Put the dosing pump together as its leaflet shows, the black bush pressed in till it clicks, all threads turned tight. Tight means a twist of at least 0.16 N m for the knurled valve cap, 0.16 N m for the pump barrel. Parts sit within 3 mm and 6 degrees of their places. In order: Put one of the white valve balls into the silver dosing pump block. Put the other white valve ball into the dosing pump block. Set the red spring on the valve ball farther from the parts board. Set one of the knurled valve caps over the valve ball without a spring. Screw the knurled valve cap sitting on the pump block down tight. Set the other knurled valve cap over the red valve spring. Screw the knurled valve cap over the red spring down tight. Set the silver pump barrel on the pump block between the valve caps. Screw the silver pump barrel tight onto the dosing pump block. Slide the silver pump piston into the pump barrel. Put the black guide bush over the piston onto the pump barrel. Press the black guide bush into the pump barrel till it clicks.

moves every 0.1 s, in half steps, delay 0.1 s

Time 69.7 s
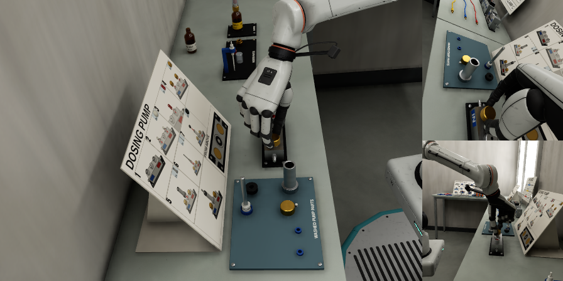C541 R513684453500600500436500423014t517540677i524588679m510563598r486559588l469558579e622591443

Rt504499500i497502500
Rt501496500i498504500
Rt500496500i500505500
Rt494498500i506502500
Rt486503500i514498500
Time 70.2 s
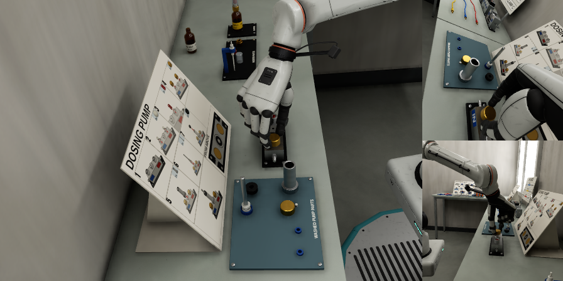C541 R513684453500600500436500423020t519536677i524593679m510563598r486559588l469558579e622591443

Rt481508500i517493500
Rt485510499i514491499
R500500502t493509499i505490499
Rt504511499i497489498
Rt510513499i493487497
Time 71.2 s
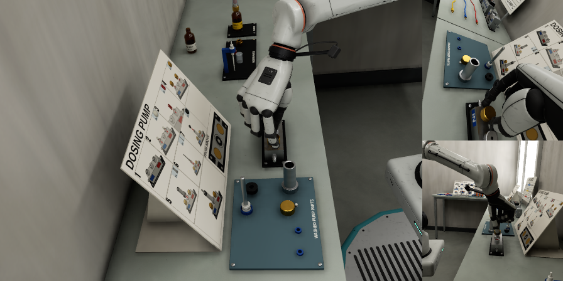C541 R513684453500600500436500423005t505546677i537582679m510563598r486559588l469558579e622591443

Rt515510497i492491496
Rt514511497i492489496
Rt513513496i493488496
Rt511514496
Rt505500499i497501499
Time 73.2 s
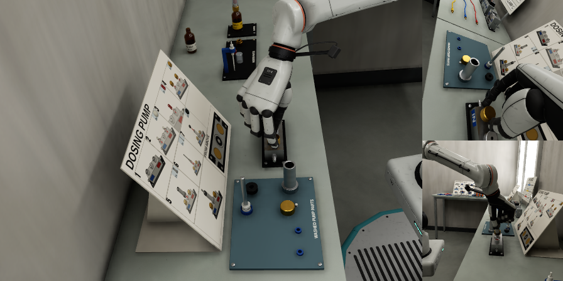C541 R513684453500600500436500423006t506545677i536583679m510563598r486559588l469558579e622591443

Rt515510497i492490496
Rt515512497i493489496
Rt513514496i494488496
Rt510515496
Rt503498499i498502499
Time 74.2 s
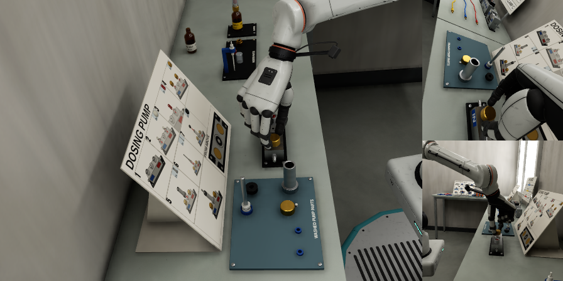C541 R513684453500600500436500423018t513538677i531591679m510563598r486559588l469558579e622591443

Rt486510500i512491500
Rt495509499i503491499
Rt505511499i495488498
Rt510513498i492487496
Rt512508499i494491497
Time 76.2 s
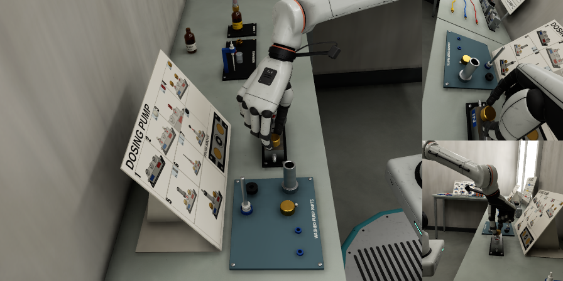C541 R513684453500600500436500423018t513538677i531592679m510563598r486559588l469558579e622591443

Rt491509499i507490499
Rt501510499i498489498
Rt509512499i493487497
Rt513509500
hold
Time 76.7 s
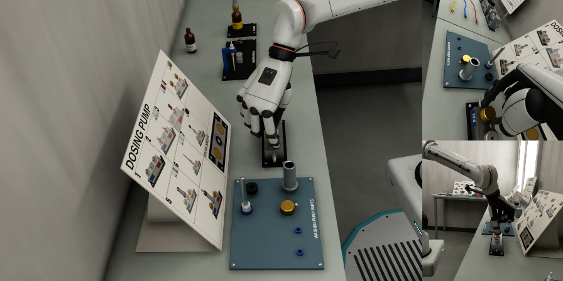C541 R513684453500600500436500423002t502549676i539580678m510563598r486559588l469558579e622591443

Rt512508499i494492496
Rt513508498i493492496
Rt514508497i492492495
R502500500t515510497i492491496
Rt515511497i492490496
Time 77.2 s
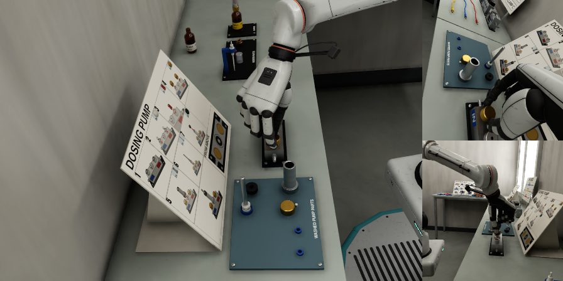C541 R513684453500600500436500423010t510543676i532585678m510563598r486559588l469558579e622591443

Rt514512496i493489496
Rt513514496i495488496
Rt506500500i496501500
Rt503498500i498503500
Rt502496500i499505500
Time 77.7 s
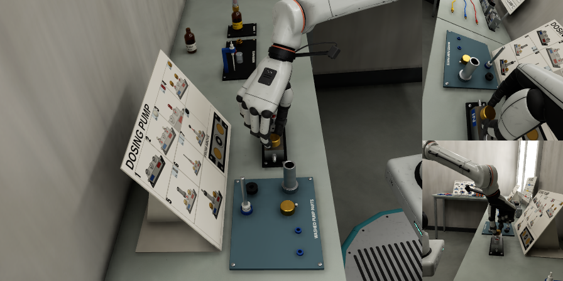C541 R513684453500600500436500423016t520539677i522589679m510563598r486559588l469558579e622591443

Rt498497499i502503499
Rt491500500i509501500
Rt483505500i515495500
Rt482509500i517491500
Rt488509500i511491500
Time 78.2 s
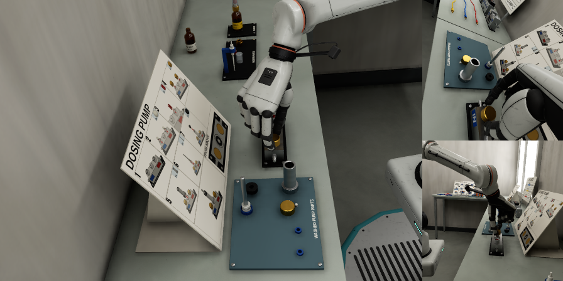C541 R514684453500600500436500423012t506542677i538588679m510563598r486559588l469558579e622591443

Rt497509499i502490499
Rt507512499i494488497
Rt510513498i492487496
Rt512508499i494491497
hold
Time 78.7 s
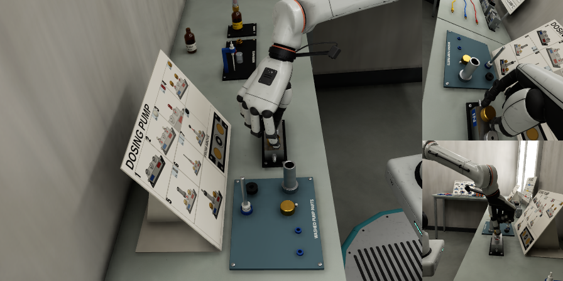C541 R513684453500600500436500423001t502549676i539580678m510563598r486559588l469558579e622591443

Rt513508499i494492497
Rt514508498i493492496
Rt515509498i492492496
Rt515510497i491491496
Rt515512497i492489496
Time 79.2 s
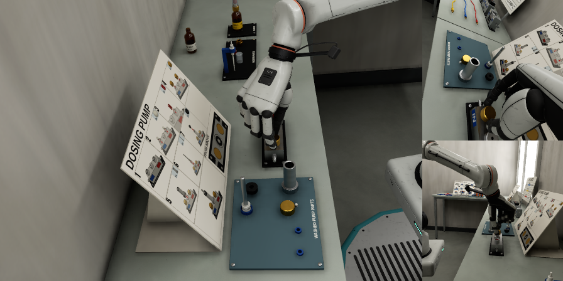C541 R513684453500600500436500423010t510543677i532585679m510563598r486559588l469558579e622591443

Rt514513496i494488496
Ri497487496
Rt503499499i497502499
Rt501496499i499505499
Rt500496500i501505500
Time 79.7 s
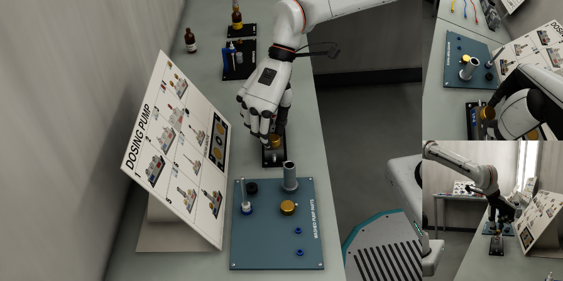C541 R513684453500600500436500423017t521538676i522590678m510563598r486559588l469558579e622591443

Rt494498500i506502500
Rt486503500i513497500
Rt482508500i517492500
Rt484510500i514491500
Rt492509500i505491500
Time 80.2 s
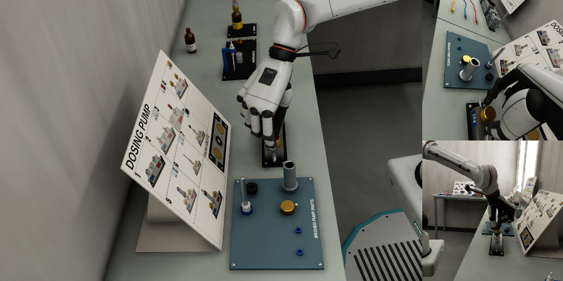C541 R513684453500600500436500423009t503544677i541586679m510563598r486559588l469558579e622591443

Rt504511499i497489498
Rt511513499i493486497
Rt512508499i494491497
hold
Rt513507499i494492496
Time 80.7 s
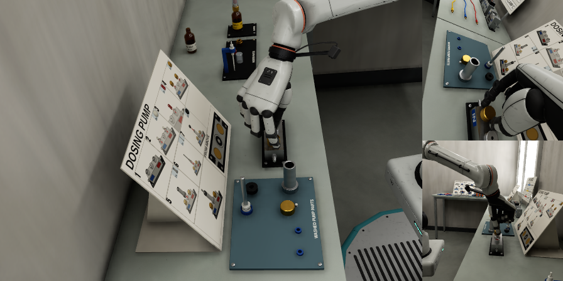C541 R513684453500600500436500423002t503548676i539580679m510563598r486559588l469558579e622591443

Rt513508498i493492496
Rt514508498i492492496
Rt515510497i492491496
Rt515511497i492490496
Rt514513497i493489496
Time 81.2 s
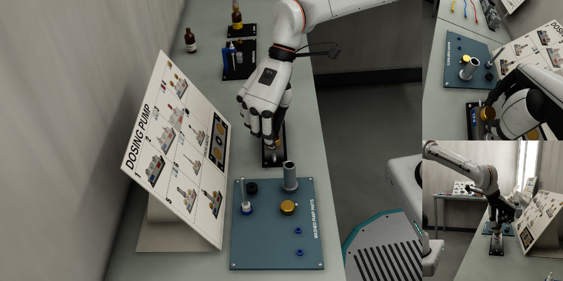C541 R513684453500600500436500423012t513542677i528587679m510563598r486559588l469558579e622591443

Rt512514496i495487496
Rt506500499i497501499
Rt503497499i499503499
Rt501496500i500504500
Rt497497500i504503500
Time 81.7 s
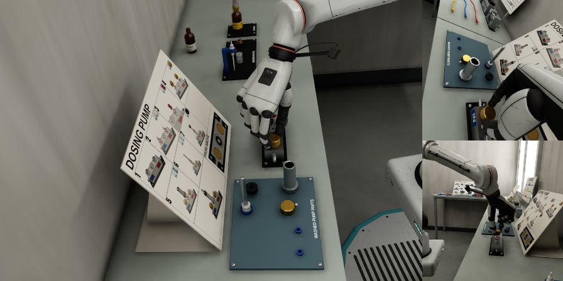C541 R513684453500600500436500423018t521537676i522591678m510563598r486559588l469558579e622591443

Rt489501500i510500500
Rt483506500i516495500
Rt483510500i516491500
Rt489509500i509490500
Rt498510499i500489498
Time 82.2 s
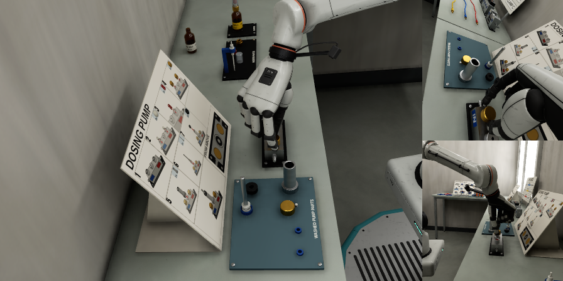C541 R514684453500600500436500423009t503544677i541586679m510563598r486559588l469558579e622591443

Rt508512499i494487497
Rt511513498i493488496
Rt512508499i494491497
Rt513507499i494492497
Rt513508499i493492497
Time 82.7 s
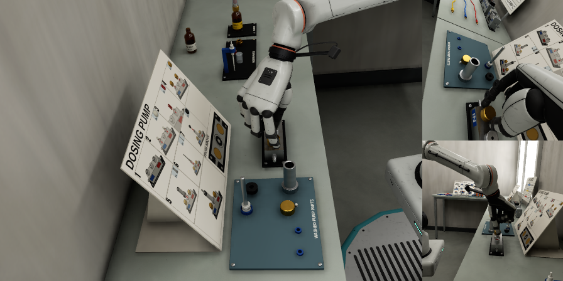C541 R513684453500600500436500423004t504547676i538581678m510563598r486559588l469558579e622591443

Rt514509498i493492496
Rt514510497i492492496
Rt515511497i492491496
Rt514512496i492489496
Rt513513496i494488496
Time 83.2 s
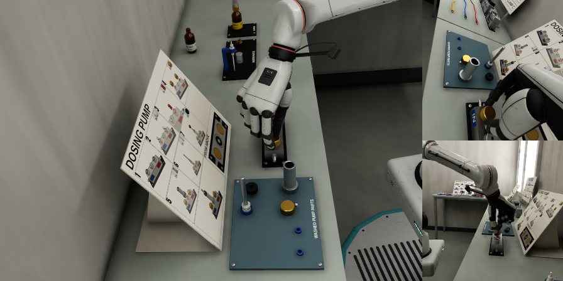C541 R513684453500600500436500423013t515541677i526587679m510563598r486559588l469558579e622591443

hold
Rt503499500i498502500
Rt501496500i500505500
R502500500t499496500i502504500
Rt493499500i508502500
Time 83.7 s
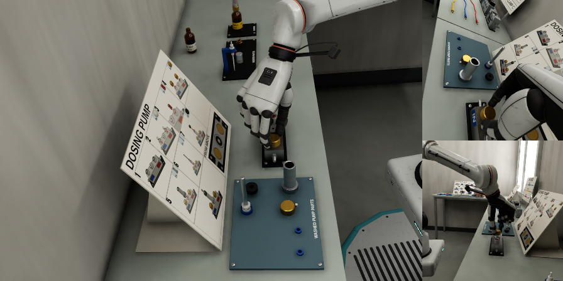C541 R513684453500600500436500423019t520537677i522592679m510563598r486559588l469558579e622591443

Rt485504500i514497500
Rt482509500i517492500
Rt486510499i512490499
Rt493509499i503490499
Rt501513498i496488497
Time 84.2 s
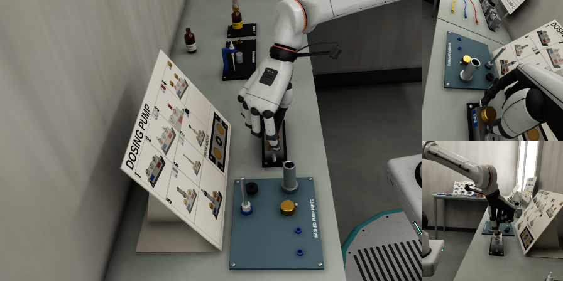C541 R514684453500600500436500423005t502546677i542582678m510563598r486559588l469558579e622591443

Rt510514499i493487497
Rt511509499i494491497
Rt511509499i494492497
Rt513508498i494492496
Rt513509498i493492496
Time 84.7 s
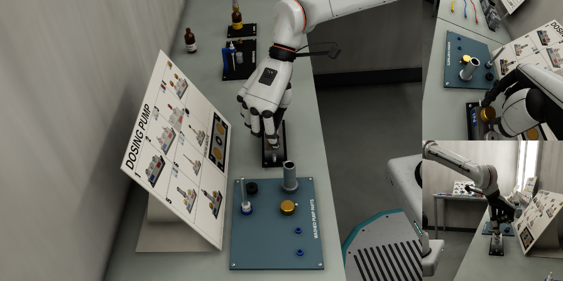C541 R513684453500600500436500423004t504546677i538581679m510563598r486559588l469558579e622591443

Rt514509497i492492496
Rt515510497i492491496
Rt514512497i492490496
Rt513513496i494488496
Rt511514496i496487496
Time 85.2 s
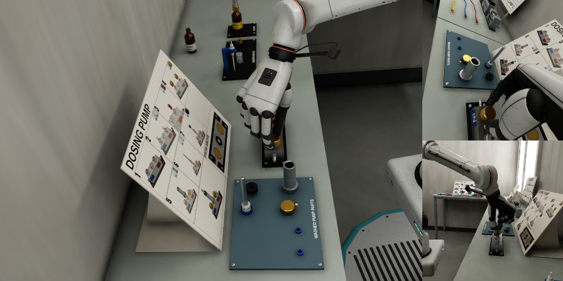C541 R513684453500600500436500423014t517540677i525588679m510563598r486559588l469558579e622591443

Rt504500499i497501499
Rt502497500i499504500
Rt500496500i500505500
Rt496498500i505503500
Rt487502500i512499500
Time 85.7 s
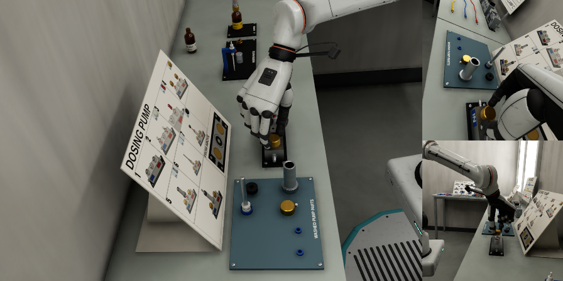C541 R513684453500600500436500423020t521537677i522592679m510563598r486559588l469558579e622591443

Rt482507500i517493500
Rt483510500i515491500
Rt490509499i507491499
Rt497512498i498489498
Rt503515497i493487497
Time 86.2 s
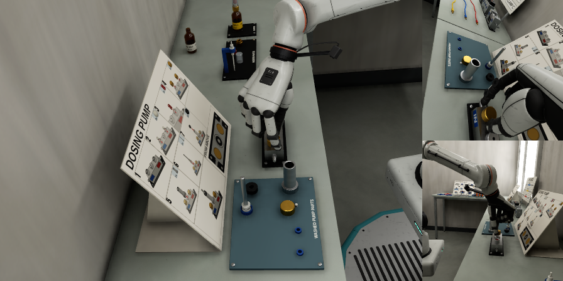C541 R514684453500600500435500424007t508544678i541581678m510563598r486559588l469558579e623591442

Rt506513498
Rt506512498i495493498
Rt507511497i495493497
Rt508511497i494493497
Rt509512496i492494496
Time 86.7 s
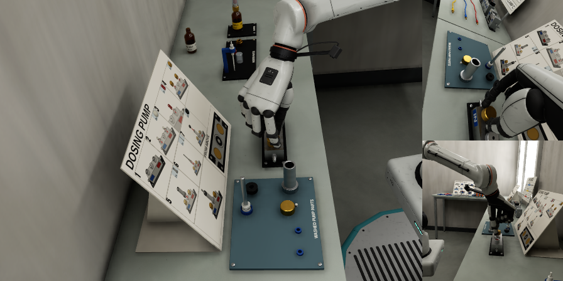C541 R514684453500600500436500423008t511543678i537580678m510563598r486559588l469558579e623591443

Rt510512496i492494496
Rt510513495i492492496
Rt509514495i493490496
Rt507515496i494489497
Rt500501499i495502500
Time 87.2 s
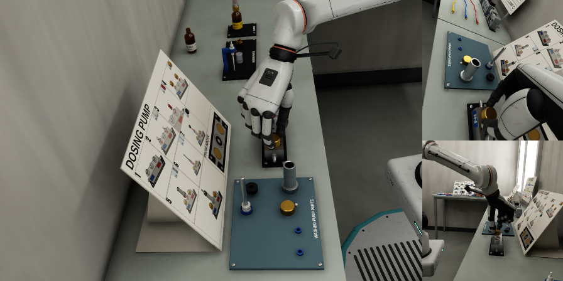C541 R514684453500600499436500423013t524540677i524587678m510563598r486559588l469558579e622591443

Rt498498499i498504500
Rt497496499i500506500
Rt495497500i502504500
Rt489500500i509501500
Rt483505500i515495500
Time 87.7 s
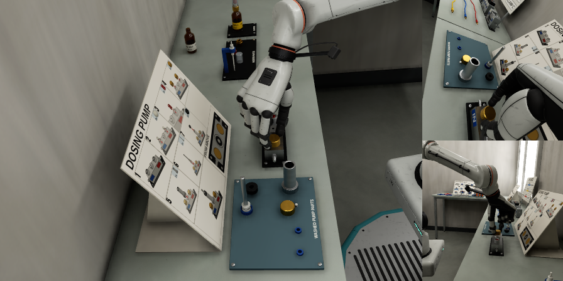C541 R513684453500600500436500423020t517536676i525593678m510563598r486559588l469558579e622591443

Rt482509500i517491500
Rt488509500i511491500
Rt497509500i502490499
Rt507512499i495488497
Rt510513498i492487496
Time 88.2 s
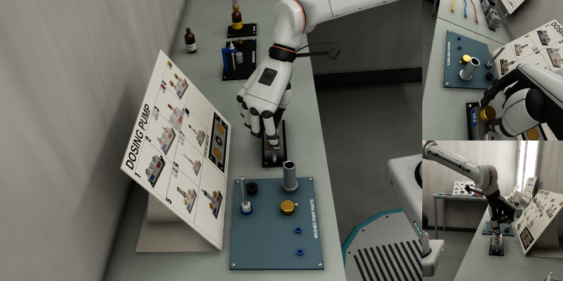C541 R513684453500600500436500423003t502548677i541580678m510563598r486559588l469558579e622591443

Rt512509499i494491497
Rt512508499i494492497
Rt513508499i494492497
Rt514508498i493492496
Rt514509497i492491496
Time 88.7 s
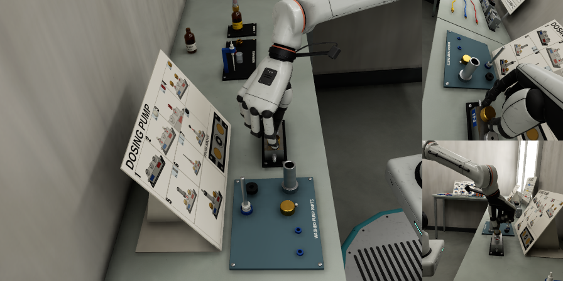C541 R513684453500600500436500423006t506545677i536583679m510563598r486559588l469558579e622591443

Rt515511497i492490496
Rt514512497i492489496
Rt513514496i494488496
Rt511515496
Rt503499499i497502499
